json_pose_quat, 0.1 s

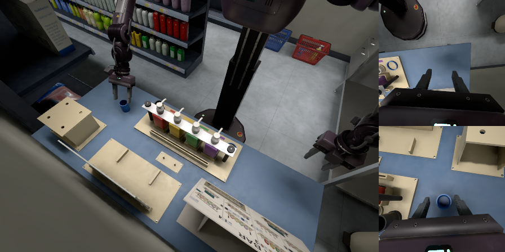R 506 -400 74, 48 13 -87, 26 -97 0, 61. L 403 430 185, 0 0 -100, 20 98 0, 51. Base. Camera 824 150 719, -48 -25 -84, -53 85 4
{"right": {"position": [0.506, -0.400, 0.074], "rotation": [0.034, -0.959, -0.124, -0.254], "gripper": 0.061}, "left": {"position": [0.403, 0.430, 0.185], "rotation": [0.002, -0.099, -0.995, 0.000], "gripper": 0.051}, "base": [0.000, 0.000, 0.000]}

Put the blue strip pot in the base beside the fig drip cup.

{"right": {"rotation": [0.034, -0.958, -0.126, -0.254]}}
